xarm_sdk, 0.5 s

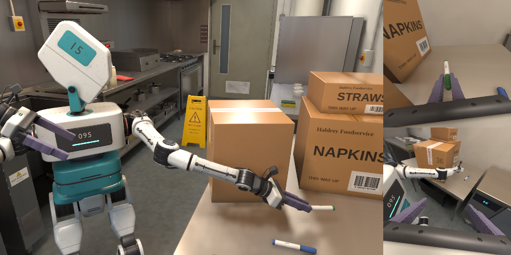R 352 -68 341, 16 78 -60, 98 -22 -2, 128. L 660 681 63, 41 80 -43, 89 -45 0, 19. Camera 1211 -69 695, -83 42 -36, 45 89 0
right.set_servo_cartesian([352.5, -67.9, 340.6, -178.0, -53.1, 75.9])
right.set_gripper_position(850)
left.set_servo_cartesian([660.3, 681.0, 63.2, 179.4, -64.3, 63.6])
left.set_gripper_position(125)

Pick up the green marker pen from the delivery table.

right.set_servo_cartesian([352.6, -67.9, 342.5, -178.0, -53.1, 75.9])
left.set_servo_cartesian([659.2, 680.5, 68.4, 179.8, -64.3, 63.5])
left.set_gripper_position(0)
